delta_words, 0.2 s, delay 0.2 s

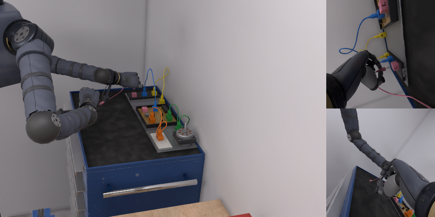R -275 717 1445, -9 67 74, -9 -74 67, 8, tips 18 30 106, 18 64 108, 6 44 74, -10 40 66, -21 39 59. L -91 769 1769, 21 47 86, -98 5 21, 1, tips 16 -34 107, 19 -55 109, 6 -46 63, -10 -43 56, -22 -42 51. Base. Camera 841, 3 45 89, 100 -6 0

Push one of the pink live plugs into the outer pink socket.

R tipaway 0 open 1t500500500i500500500m500500500r500500500l500500500 L down 3 tipaway 2 tipright 1 close 1t501489495i503512492m500500500r500500500l500500500 B500500500
